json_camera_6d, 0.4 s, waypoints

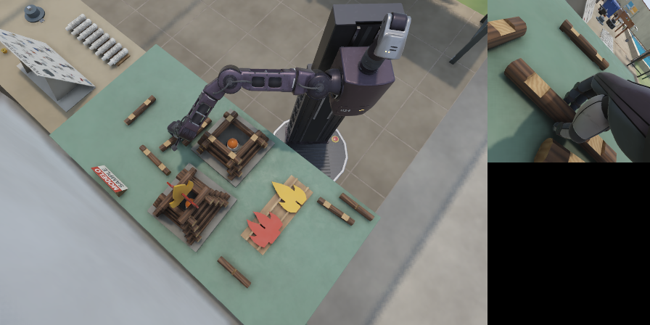R -300 -119 1310, 0 32 95, -74 -64 21, 21, tips 13 22 104, 20 56 104, 5 54 105, -8 34 50, -18 33 45. Base. Camera 1225, 0 -31 -95
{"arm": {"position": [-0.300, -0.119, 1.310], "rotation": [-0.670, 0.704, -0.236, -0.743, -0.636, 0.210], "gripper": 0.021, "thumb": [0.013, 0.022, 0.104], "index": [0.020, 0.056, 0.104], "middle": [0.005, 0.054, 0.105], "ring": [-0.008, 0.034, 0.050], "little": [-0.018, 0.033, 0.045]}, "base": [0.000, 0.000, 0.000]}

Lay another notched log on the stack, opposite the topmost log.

{"arm": {"position": [-0.300, -0.123, 1.297], "rotation": [-0.670, 0.704, -0.236, -0.743, -0.636, 0.210], "gripper": 0.006, "thumb": [0.014, 0.041, 0.098], "index": [0.019, 0.049, 0.102], "middle": [0.005, 0.041, 0.099], "ring": [-0.008, 0.035, 0.048], "little": [-0.018, 0.034, 0.043]}, "base": [0.000, 0.000, 0.000]}
